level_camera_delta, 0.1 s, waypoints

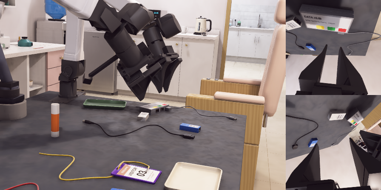R -8 214 1018, 50 72 48, -36 -34 87, 68. L 78 241 1194, 39 83 -40, 71 1 71, 27. Camera 1116, 1 22 98, 100 -6 0

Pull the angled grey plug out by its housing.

R513517534489480491500 L504513506501492500501
